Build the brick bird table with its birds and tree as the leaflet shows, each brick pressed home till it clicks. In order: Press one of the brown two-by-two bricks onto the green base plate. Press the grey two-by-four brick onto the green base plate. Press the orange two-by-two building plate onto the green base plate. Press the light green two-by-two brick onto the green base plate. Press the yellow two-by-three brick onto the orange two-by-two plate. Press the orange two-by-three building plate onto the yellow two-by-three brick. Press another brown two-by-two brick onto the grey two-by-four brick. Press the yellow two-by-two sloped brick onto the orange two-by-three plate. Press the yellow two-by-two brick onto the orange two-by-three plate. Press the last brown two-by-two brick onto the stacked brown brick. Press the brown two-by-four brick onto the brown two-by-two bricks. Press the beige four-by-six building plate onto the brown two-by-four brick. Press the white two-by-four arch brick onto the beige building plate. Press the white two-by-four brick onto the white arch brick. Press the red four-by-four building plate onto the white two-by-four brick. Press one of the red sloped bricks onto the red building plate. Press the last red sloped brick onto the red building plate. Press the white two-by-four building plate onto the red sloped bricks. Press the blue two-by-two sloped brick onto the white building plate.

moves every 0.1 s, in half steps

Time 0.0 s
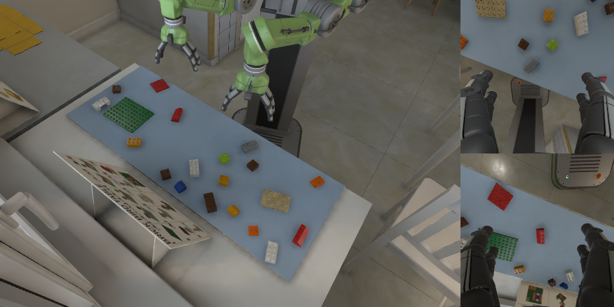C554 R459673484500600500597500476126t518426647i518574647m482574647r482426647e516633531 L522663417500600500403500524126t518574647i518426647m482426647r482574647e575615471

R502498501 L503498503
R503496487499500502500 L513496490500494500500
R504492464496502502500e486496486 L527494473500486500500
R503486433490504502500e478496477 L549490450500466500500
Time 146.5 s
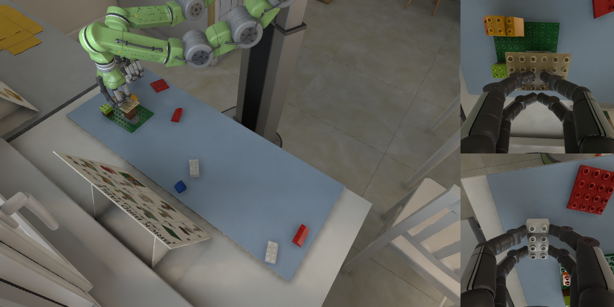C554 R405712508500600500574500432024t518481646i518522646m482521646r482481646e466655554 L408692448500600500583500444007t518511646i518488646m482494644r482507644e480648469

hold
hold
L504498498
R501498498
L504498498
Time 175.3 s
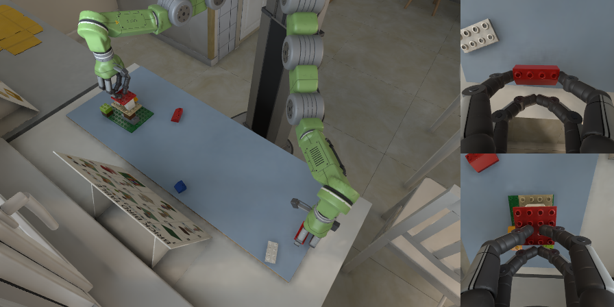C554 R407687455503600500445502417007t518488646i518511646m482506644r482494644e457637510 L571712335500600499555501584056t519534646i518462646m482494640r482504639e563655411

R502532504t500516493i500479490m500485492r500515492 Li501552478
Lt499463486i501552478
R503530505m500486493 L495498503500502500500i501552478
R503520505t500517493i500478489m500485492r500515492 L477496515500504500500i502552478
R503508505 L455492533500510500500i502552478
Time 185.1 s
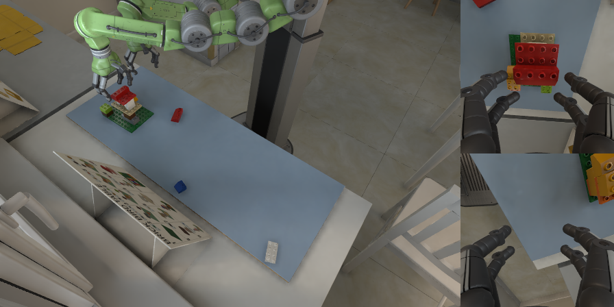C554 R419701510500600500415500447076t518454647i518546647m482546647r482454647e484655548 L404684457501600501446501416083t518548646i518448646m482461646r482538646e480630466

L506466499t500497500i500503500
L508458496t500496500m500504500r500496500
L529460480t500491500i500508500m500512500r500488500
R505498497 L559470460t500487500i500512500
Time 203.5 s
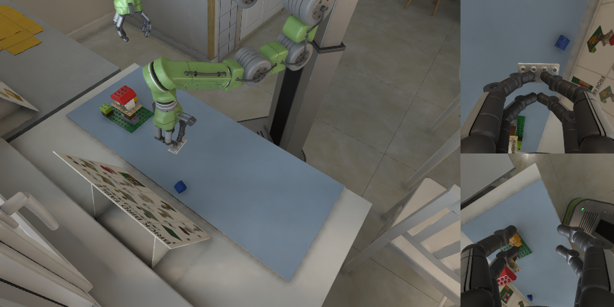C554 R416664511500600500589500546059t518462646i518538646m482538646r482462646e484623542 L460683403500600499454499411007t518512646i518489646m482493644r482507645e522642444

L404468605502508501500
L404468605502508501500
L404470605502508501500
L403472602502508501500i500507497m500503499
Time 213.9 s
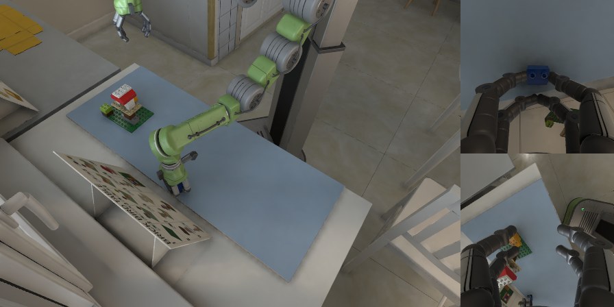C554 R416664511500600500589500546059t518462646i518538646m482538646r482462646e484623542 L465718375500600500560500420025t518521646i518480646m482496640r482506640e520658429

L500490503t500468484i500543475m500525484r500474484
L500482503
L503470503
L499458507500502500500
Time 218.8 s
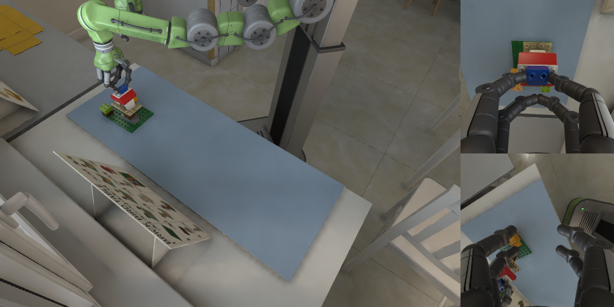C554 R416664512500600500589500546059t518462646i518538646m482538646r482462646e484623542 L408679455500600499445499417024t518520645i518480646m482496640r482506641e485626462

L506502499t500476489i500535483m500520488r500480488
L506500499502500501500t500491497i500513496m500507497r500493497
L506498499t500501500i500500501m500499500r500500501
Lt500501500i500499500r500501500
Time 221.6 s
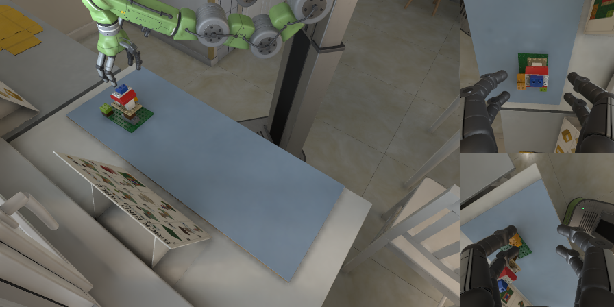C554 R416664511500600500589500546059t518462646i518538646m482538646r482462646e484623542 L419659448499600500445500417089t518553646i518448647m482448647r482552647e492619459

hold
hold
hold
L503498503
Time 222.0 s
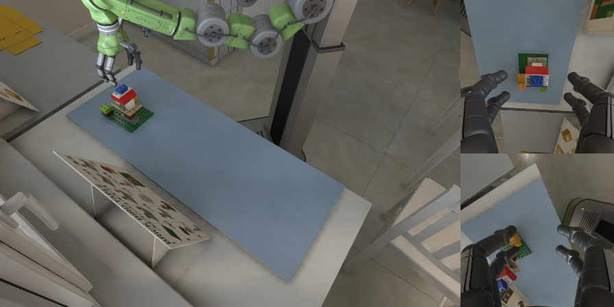C554 R416664511500600500589500546059t518462646i518538646m482538646r482462646e484623542 L419659448499600500445500417089t518553646i518448647m482448647r482552647e492619459

hold
hold
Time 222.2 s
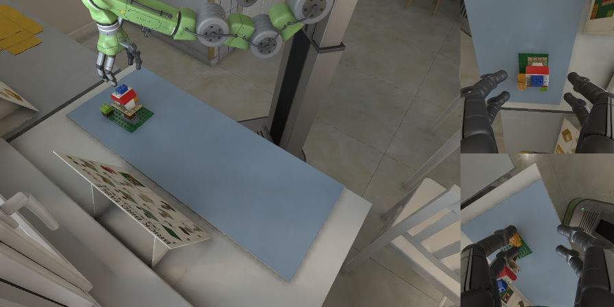C554 R416664511500600500589500546059t518462646i518538646m482538646r482462646e484623542 L419659448499600500445500417089t518553646i518448647m482448647r482552647e492619459

hold
hold
hold
hold
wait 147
done
